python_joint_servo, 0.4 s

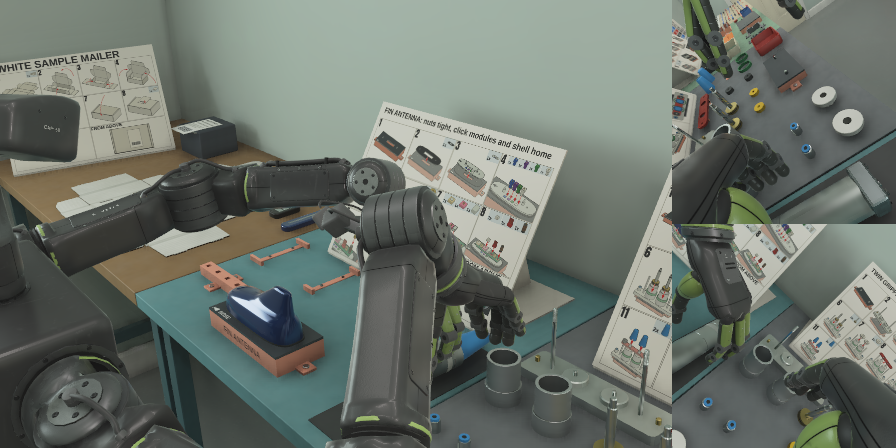R joints 108 80 -70 116 -87 89 -153, 400 -344 163, 0 1 -100, 98 18 1, 96, tips 15 -12 123, 21 106 124, 4 106 125, -13 107 122, -28 104 102. L joints 99 -7 -85 54 118 -69 -29, 468 -187 73, -11 0 -99, 1 100 0, 66, tips 15 -6 124, 22 -87 125, 4 -88 125, -13 -88 122, -28 -90 109. Torso joints 229. Base. Camera -121 -867 641, 53 75 -40, 80 -60 -6
right.servo_j([1.892, 1.401, -1.220, 2.028, -1.514, 1.559, -2.663])
right.gripper.move(0.096)
right.move_thumb(0.015, -0.012, 0.123)
right.move_index(0.021, 0.106, 0.124)
right.move_middle(0.004, 0.106, 0.125)
right.move_ring(-0.013, 0.107, 0.122)
right.move_little(-0.028, 0.104, 0.102)
left.servo_j([1.736, -0.114, -1.484, 0.946, 2.066, -1.202, -0.512])
left.gripper.move(0.066)
left.move_thumb(0.015, -0.006, 0.124)
left.move_index(0.022, -0.087, 0.125)
left.move_middle(0.004, -0.088, 0.125)
left.move_ring(-0.013, -0.088, 0.122)
left.move_little(-0.028, -0.090, 0.109)
torso.move(0.229)
base.move(0.000, 0.000, 0.000)

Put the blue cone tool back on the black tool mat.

right.servo_j([1.890, 1.403, -1.221, 2.029, -1.514, 1.556, -2.664])
left.servo_j([1.710, -0.085, -1.518, 0.994, 2.066, -1.154, -0.530])
left.gripper.move(0.067)
left.move_thumb(0.015, -0.006, 0.125)
